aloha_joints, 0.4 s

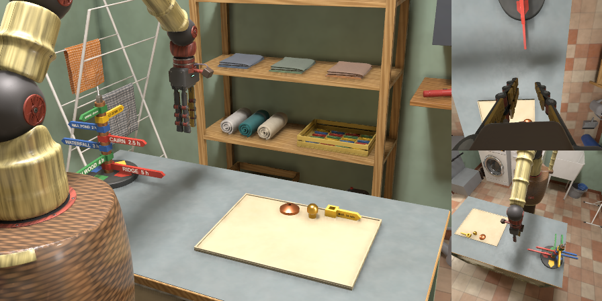R joints 12 37 27 67 1 50 -86, 714 -147 1057, 0 1 -100, 96 -28 -1, 40. Torso joints 402. Base. Camera -784 -541 1619, 90 17 -39, 17 -99 -4
[0.216, 0.640, 0.468, 1.169, 0.009, 0.865, -1.507, 0.30, 0.402, 0.000, 0.000, 0.000]

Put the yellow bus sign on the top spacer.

[0.385, 0.692, 0.479, 1.145, 0.000, 0.821, -1.658, 0.27, 0.402, 0.000, 0.000, 0.000]
